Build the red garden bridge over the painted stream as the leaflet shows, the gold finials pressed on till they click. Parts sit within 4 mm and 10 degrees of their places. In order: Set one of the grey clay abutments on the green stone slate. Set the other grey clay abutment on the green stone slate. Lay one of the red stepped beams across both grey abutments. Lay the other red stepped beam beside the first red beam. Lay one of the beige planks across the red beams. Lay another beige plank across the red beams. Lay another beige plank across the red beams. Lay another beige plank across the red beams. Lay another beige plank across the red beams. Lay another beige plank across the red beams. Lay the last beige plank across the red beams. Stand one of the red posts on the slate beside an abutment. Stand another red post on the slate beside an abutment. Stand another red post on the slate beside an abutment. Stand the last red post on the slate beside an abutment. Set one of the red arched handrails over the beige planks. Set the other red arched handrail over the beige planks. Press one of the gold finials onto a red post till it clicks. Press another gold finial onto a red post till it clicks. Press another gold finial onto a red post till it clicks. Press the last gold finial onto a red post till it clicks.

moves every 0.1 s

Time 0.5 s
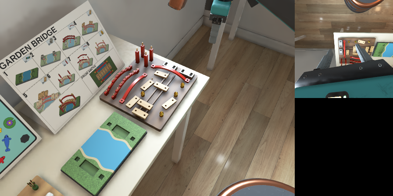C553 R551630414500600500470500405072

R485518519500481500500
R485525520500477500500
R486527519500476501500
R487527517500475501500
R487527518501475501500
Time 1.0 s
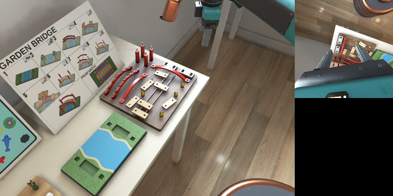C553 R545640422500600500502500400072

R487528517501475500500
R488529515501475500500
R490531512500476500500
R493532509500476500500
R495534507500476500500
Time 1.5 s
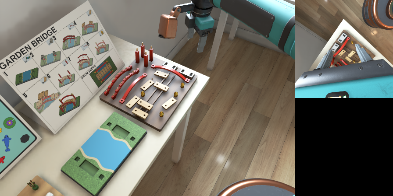C553 R541653428500600500536500407072

R496535505500475500500
R497535504500475501500
R497535503500475501500
R498535502500475501500
R499535501500475500500
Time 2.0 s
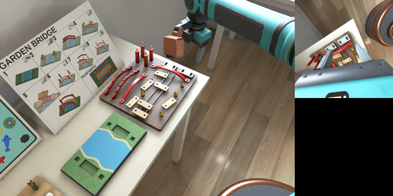C553 R539668430500600500567500426072

R499536500500476500500
R500535500500478500500
R500535500500483500500
R500531500500488500500
R501525499
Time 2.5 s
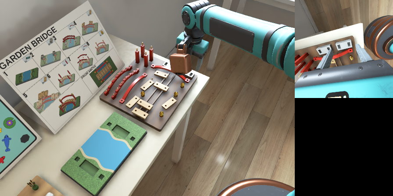C553 R539683431500600499584500446072

R500517499
R501510498
R500505499
hold
hold
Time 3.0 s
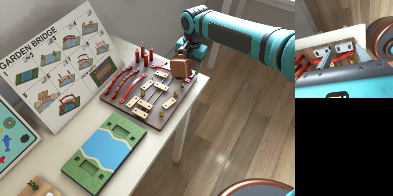C553 R539687431500600499585500447072

R501499499
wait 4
R501498498
R501497498
hold
hold
hold
R500499498
R500501498
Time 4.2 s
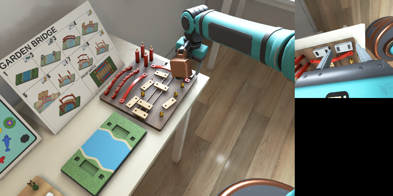C553 R539687430500600499585500447072

R499503497
R499507497
R499511497
R499511498
R500509498
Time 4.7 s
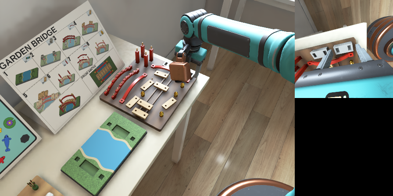C553 R538691430500600499585500447072

R500504499
hold
hold
R500499499500499500474
hold
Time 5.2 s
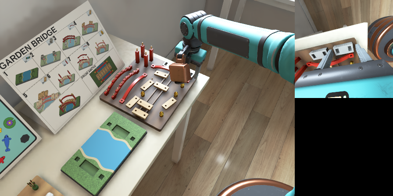C553 R538692430500600499585500447060

hold
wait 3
R501491499
R500482498
R498465495
R492454489
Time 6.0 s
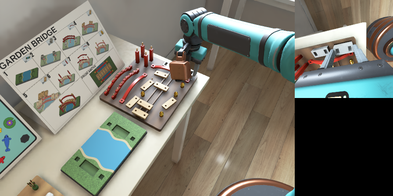C553 R538687430500600499585500448057

R481454476
R469463463501501500500
R460479451
R455489446
R453496443
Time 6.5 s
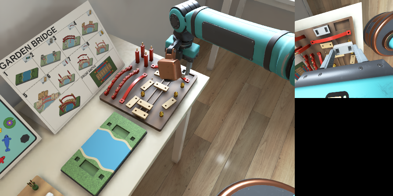C553 R526674415501600501585500447057

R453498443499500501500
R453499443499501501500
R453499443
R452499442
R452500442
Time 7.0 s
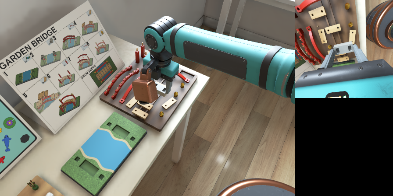C553 R507674392500600500584500446057

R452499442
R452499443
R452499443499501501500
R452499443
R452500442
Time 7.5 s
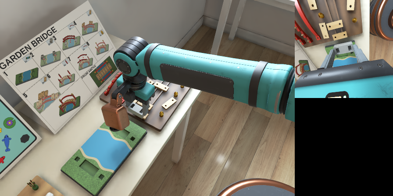C553 R488674369500600500584500445057

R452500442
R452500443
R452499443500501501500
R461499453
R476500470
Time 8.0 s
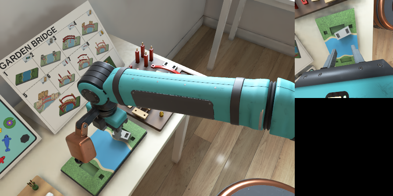C553 R468674346500600501583500445046

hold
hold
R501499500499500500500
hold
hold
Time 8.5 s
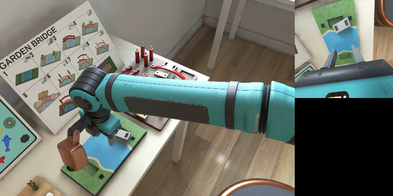C553 R466674343500600500583500444046

hold
R504492503500499500526
R508488507500497500500
R517491519500492500500
R525501528500487500500
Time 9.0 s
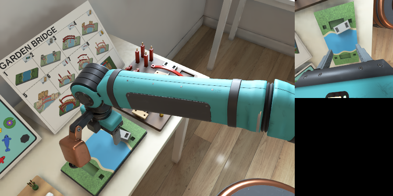C553 R468672345500600500585500447072

R527515532500485500500
R524524527500485500500
R516528517500489500500
R509527509500493500500
R504521503
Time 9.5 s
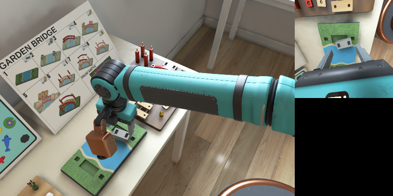C553 R476680355500600499593500463072

R502515501
hold
R501503500
hold
hold
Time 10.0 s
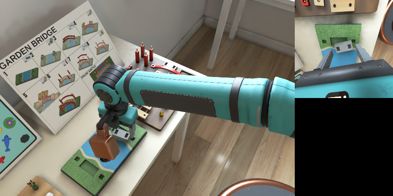C553 R476685356500600499593500464072

hold
R501501499
R501504499
R500508499
R500511499
R500511499
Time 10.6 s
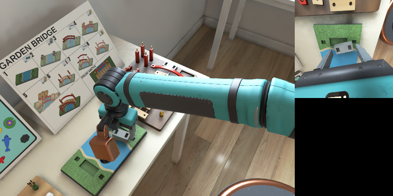C553 R476687356500600499593500464072

R501509499
hold
hold
hold
R501499500500500500474
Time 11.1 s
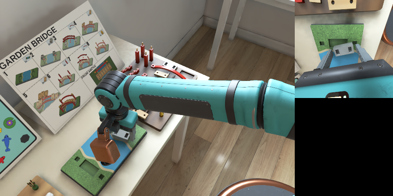C553 R476690355500600499593500464072

hold
hold
hold
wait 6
R501492500
R499484498
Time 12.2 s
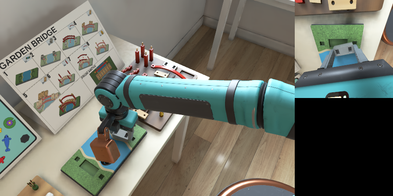C553 R476689356500600499593500464057

R490475488500503500500
R479472475500505500500
R467477461500509500500
R460486454500510500500
R458494452500511501500
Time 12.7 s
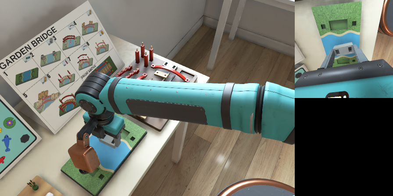C553 R466680343500600500589500455057

R460499454500511501500
R465505459500510501500
R471508466500508501500
R480513475
R488515485499503500500
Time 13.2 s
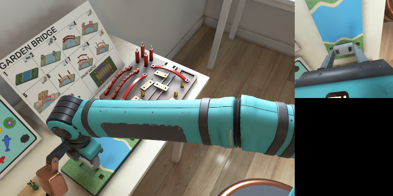C553 R453684329500600500584500445057

R495513492
R498510497
R500506499
hold
hold
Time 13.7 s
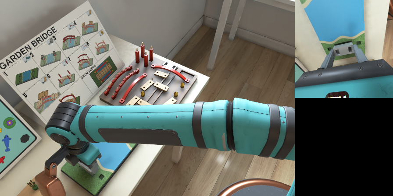C553 R452687327500600500583500444057

hold
R501501501
R501504501
R501507501
R501508500
R501508500
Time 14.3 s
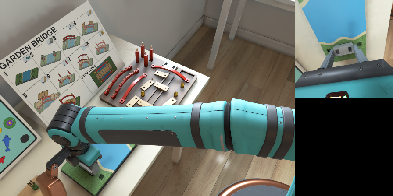C553 R452690328500600500583500444057

R501507500
hold
hold
hold
hold
R501499500500500500510
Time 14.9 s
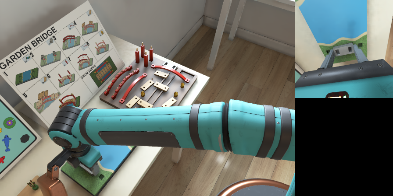C553 R452692327500600499583500444057

R501499500501500500509
hold
R501499500
R501495501
R502487502
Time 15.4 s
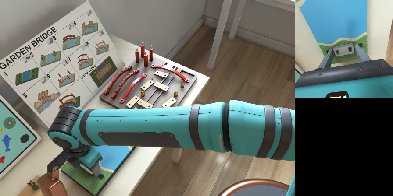C553 R452692328500600500583500444066

R508480511
R517476525
R527478542
R534482553
R537487558500499501500
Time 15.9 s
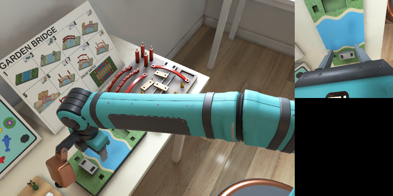C553 R459684339500600500583500444066

R539491559
R539494560500499500506
R540495561
R539497561501499499500
R539498561
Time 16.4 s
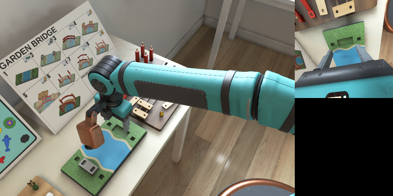C553 R474681363499600499584500445072

R539499560501499500500
R539499560
R540499560500499500500
R539499560
R539499560501499499500
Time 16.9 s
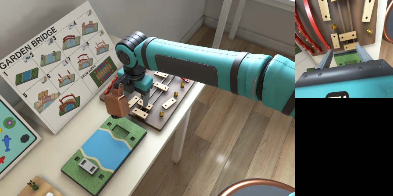C553 R489681388499600499585500447072

R539499560501499499500
R539499560
R539499561501499500500
R538500560501499500500
R538501559
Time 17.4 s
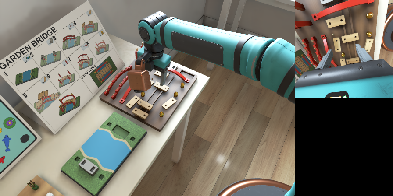C553 R505681413499600499585501448072

R536501555501499499500
R533503551501499499500
R529504545
R525505539
R521507531
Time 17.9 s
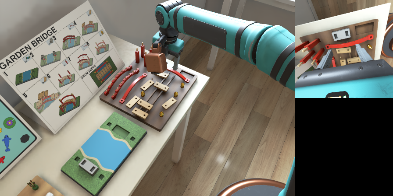C553 R517683434499600499586500449072

R516509523
R511510515
R505509507
R502506502
R501504499
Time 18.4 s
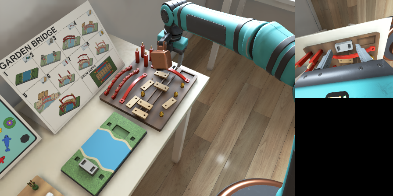C553 R521687441499600499586500449072

R501502499
hold
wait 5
R500498498
hold
hold
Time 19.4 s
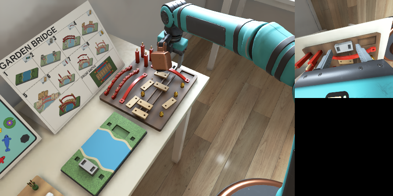C553 R521688441499600500586500449072

R500500498
R500503498
R500508498
R500511499
R500511499
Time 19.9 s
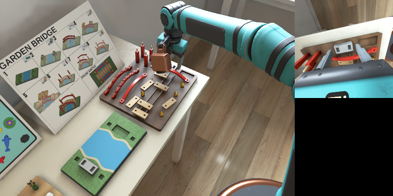C553 R521690441500600500586500449072

R501508499
R501504499
hold
hold
R500499499500500500473
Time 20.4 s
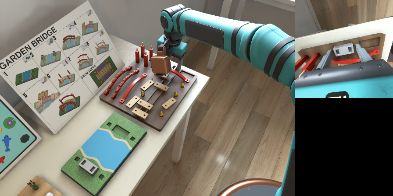C553 R521692441499600500586500449072

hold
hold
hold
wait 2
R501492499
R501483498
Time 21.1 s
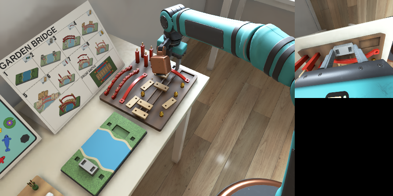C553 R521692441500600500586500449057

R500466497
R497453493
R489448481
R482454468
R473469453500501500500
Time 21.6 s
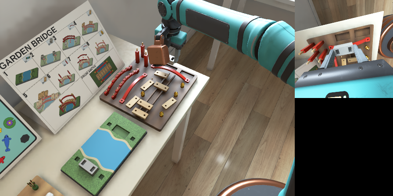C553 R518675434500600500586500449057

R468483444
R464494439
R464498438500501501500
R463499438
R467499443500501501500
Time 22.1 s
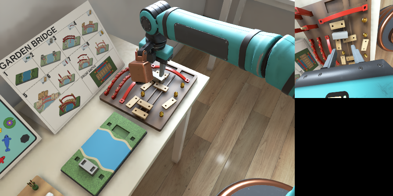C553 R503672410499600501585501447045

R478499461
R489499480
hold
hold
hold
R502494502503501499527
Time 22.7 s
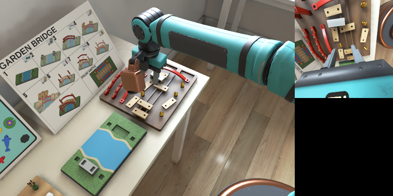C553 R499672403499600500585501447045

R503491506505502497500
R506492513511503493500
R508498519515504490500
R510505523518505488500
R510509523520505487500
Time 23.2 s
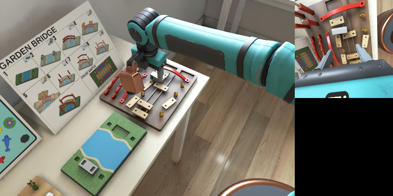C553 R501671409509599514582501443072

R510512520520505487500
R509514517519505487500
R508516513516505489500
R506517510512504491500
R505515506508502495500
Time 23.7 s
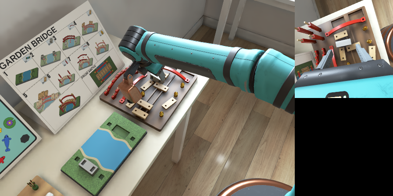C553 R505678416526589536578502438072

R504511503
hold
R502502499500500500500
R501500499
hold
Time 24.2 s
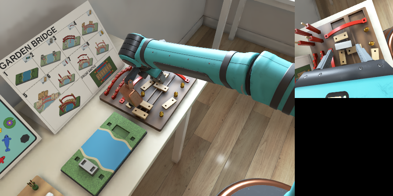C553 R506681417528588539578503438072

hold
R501502500
R501506502
R503512504
R504515506
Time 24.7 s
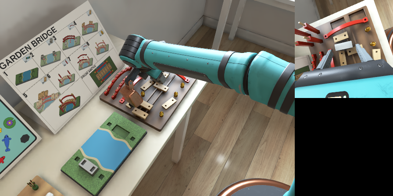C553 R506684418528588539578502438072

R505514506
R504511505
R503506502
hold
R501500499
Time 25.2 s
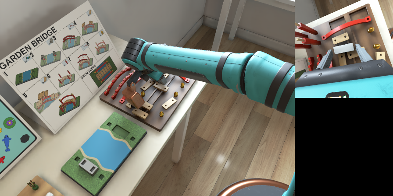C553 R507688420528588539578503438072

R501499499500500500473
hold
hold
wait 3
R501492499
R500484498
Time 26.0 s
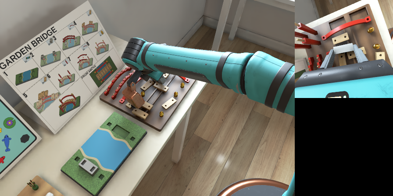C553 R507687420528588539578502438058

R497474490498501502500
R493469480494502505500
R488475469490504509500
R486485462486506512500
R484495459484507515500
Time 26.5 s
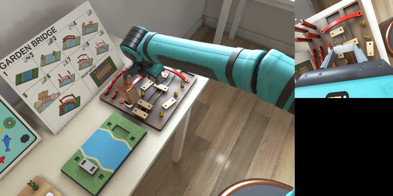C553 R504678410521594528575503434058

R483499459483508516500
R483499459483508517500
R482499459483508517500
R482499459483507518500
R482499459484507518500
